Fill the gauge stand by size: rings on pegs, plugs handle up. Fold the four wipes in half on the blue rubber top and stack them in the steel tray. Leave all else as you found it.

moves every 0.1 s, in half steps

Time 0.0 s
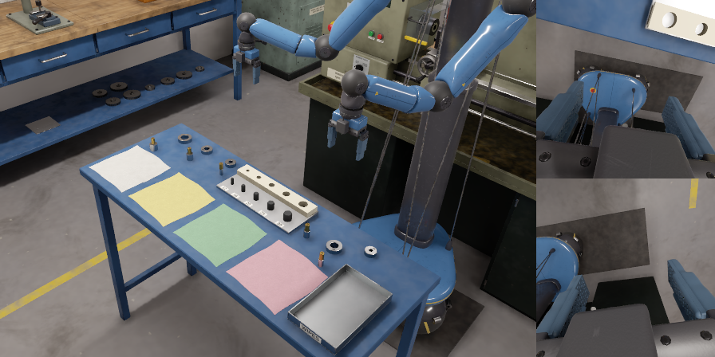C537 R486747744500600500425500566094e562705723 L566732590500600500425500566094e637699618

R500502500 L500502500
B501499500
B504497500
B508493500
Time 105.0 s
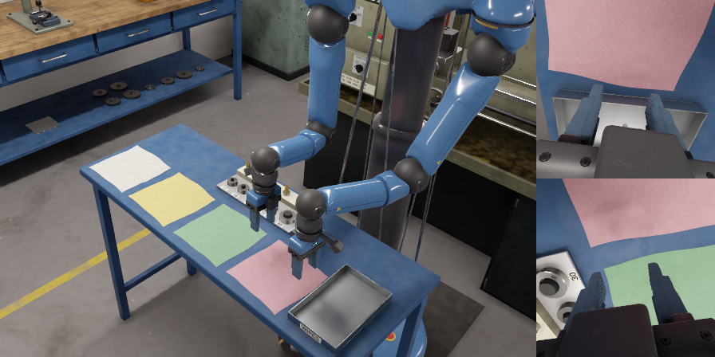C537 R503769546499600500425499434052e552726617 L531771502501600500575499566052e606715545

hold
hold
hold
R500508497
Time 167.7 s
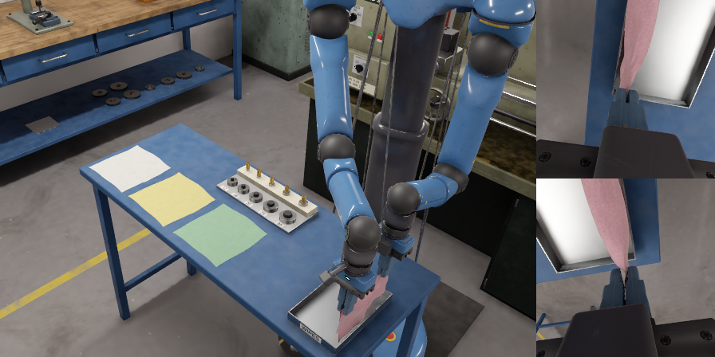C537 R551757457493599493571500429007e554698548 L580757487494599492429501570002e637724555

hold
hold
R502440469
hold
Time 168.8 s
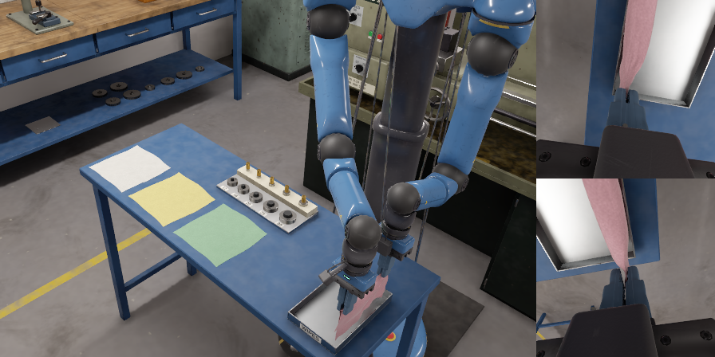C537 R551756457493600493571500429007e554697548 L580757487494599492429501571002e637724555

R506448468 L504510505502500499500
R508452467 L507516505
R511456467 L507520505502500499500
R508460469 L504522507502500499500
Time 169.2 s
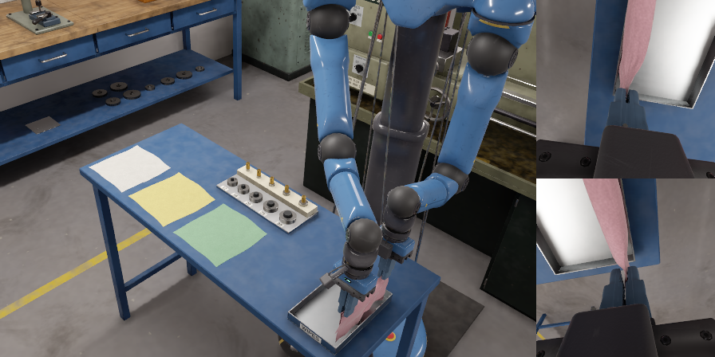C537 R552759457493600493571500429007e554697548 L581760487494600493429501571002e637724556

R501458470 L498522510502500499500
R496456474 L495520512502500499500
R495454476 L492518515502500499500
R493456474 L492518515502500499500
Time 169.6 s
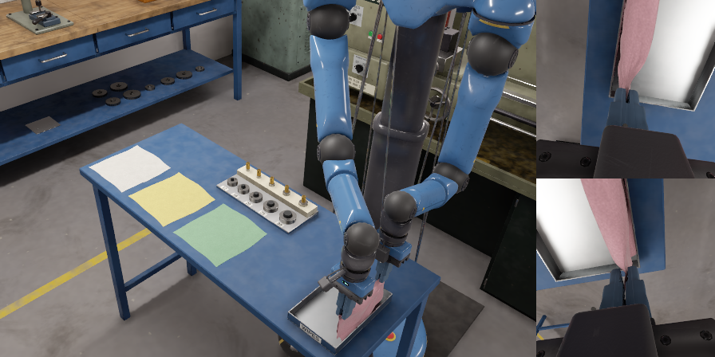C537 R551763459493600494571500429007e553699550 L580764489495600494429501571002e637725556

R495456473480498499500 L493518514502500499500
R499454469 L496518511502500499500
R501454465480500499500 L499520508502500499500
R503452460 L501520504502500499500
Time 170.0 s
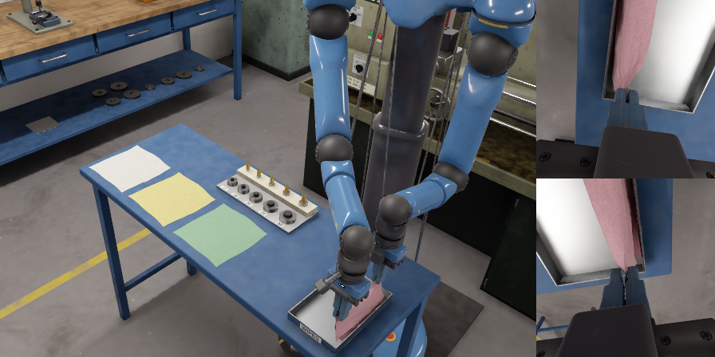C537 R550767460494600494571500430007e553700550 L579768490497600496429501571002e637725557

R504448456477500498500 L501518502502500499500
R508444451 L503516500
R508442448476500500500 L506516500502500499500
R507436447 L506514500
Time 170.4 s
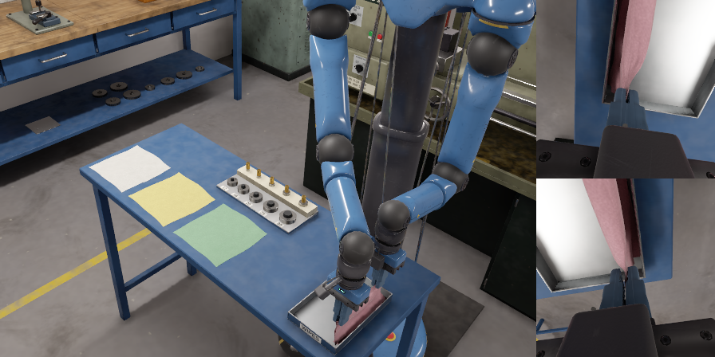C537 R550770459494600494571500430007e553699549 L579771490498600497429500571002e637725556

R505432448475500498500 L503510500502500499500
hold
L501504504502500499500
hold
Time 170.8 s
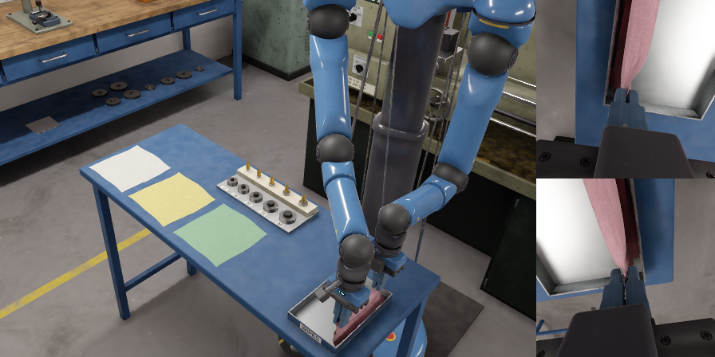C537 R551772459494600495571500430007e553698549 L579772489499600498429500571002e637724556

hold
hold
R502422448 L500504506
R501426449 L497508508
R497432454 L494512511
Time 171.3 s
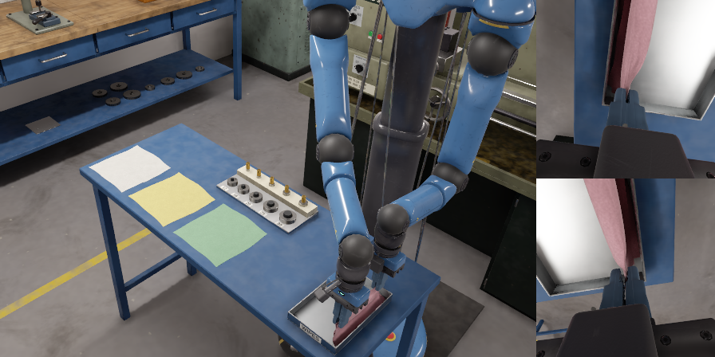C537 R550772460494600495571500430007e553698549 L579773490499600499429500571002e637724556

R493436458 L491516514
R492438457 L491518514
R492438457476500500500 L491518514
R493440458 L490518516502500499500
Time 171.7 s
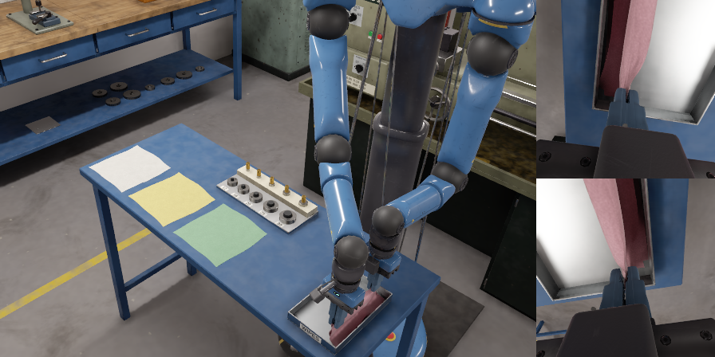C537 R548776462494600495571500430007e552700550 L577776492499600499429500571002e637724556

R493442458 L489518515
R490440458 L491518514
R490440458 L489516515
R490440458476500500500 L489516518
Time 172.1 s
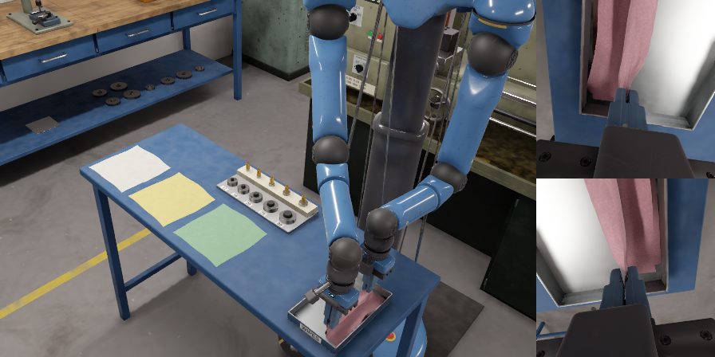C537 R546779464495600495571500430007e550702553 L574780495500600499429500571002e636724556

R489442460 L489516515
R489442460 L489516515
R490442458 L489514515
R493438456 L492512512
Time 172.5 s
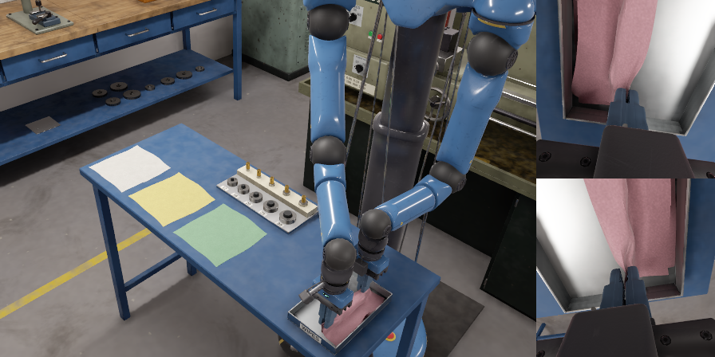C537 R543782467495600495571500430007e549704555 L572783497500600499429500571002e636724557

R495436454479500500500 L495508510
L498504507502500499500
hold
hold
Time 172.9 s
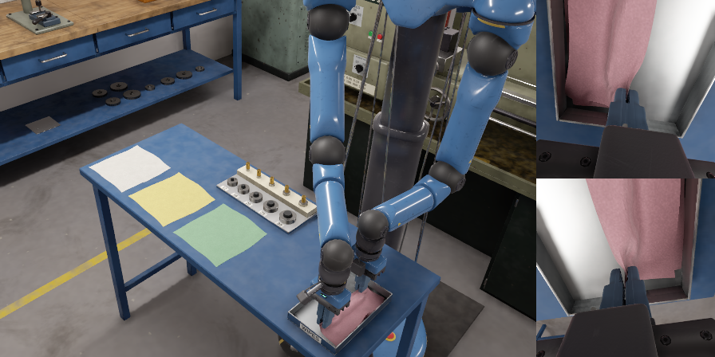C537 R542783468495600496571501430007e549704555 L571784498500600500429500571002e635724556

hold
R499430448 L500502506
R498430449476500500529 L497504508499500498534
R496430450 L497504508
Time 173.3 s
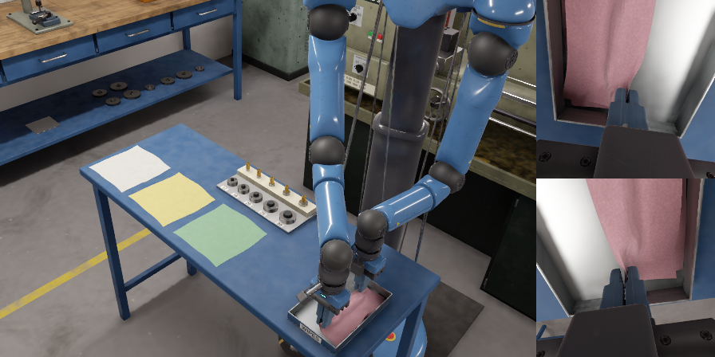C537 R542784468496600496571500430009e549704555 L570784499501600500429501571002e635724556

R498432449 L498504507
R496432450 L498504507
R495430451 L497502508
R493432456 L494502511
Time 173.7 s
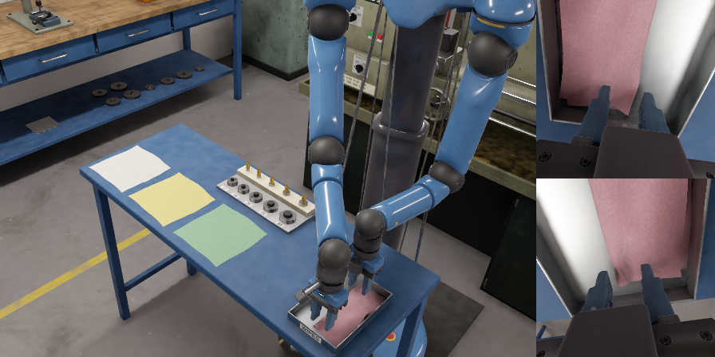C537 R541784469496600496571500430036e548705556 L569784499501600500429501571036e635724556

R493436458477500501500 L492502512
R493438461 L492502512
R491440463480500501500 L494500511
R493442464 L494502511
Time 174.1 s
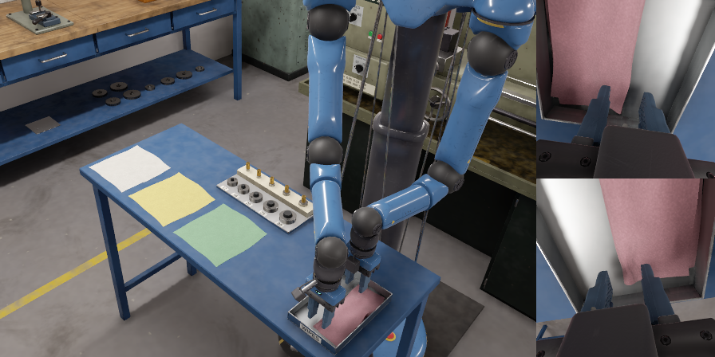C537 R539784471495600496571500430036e548707558 L568784501501600500429501571036e634724557

R494440463 L494502511
R496442461 L495502510
R496444461
R496444461483500502500 L500502506
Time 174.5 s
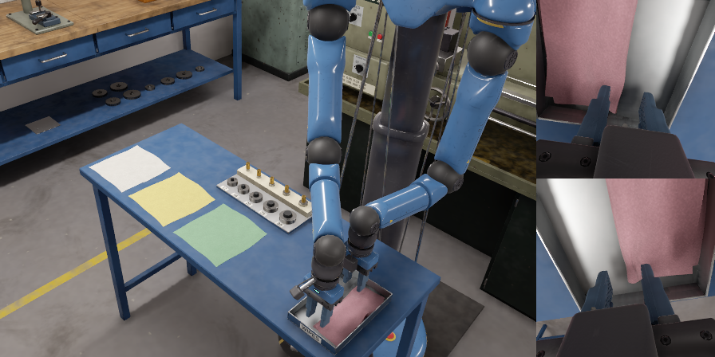C537 R538784471495600495571500430036e547708560 L567784502501600500429501571036e634724557

hold
hold
R501444459
L501500504
R498438462 L500494506
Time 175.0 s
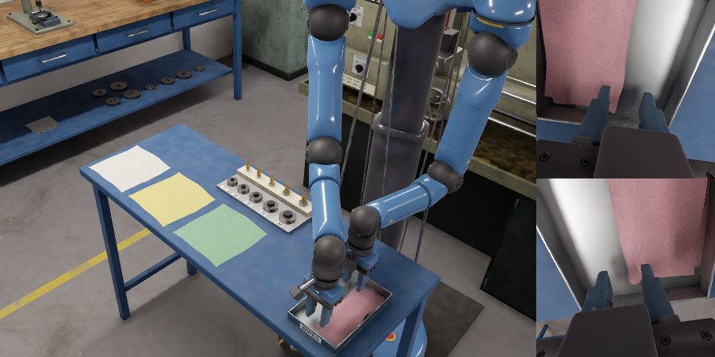C537 R538784472495600496571500430036e547708560 L566784502501600500429501571036e634724557

R497432466482500500500 L498486507
R496424471484500500500 L497472508
R494416478486500502508 L495460510500500500508
R490414485486500502500 L492454512
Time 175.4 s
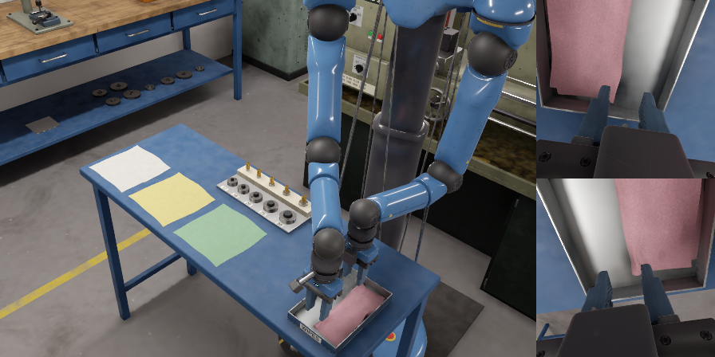C537 R537778473495600496571500430036e547709562 L566778503501600500429501571036e633724557

R486420491487502501500 L488454513
R479434497490508501500 L488466511500508500500
R474452504492516499500 L491480505500518500500
R472464511493524498500 L496490501500526500500
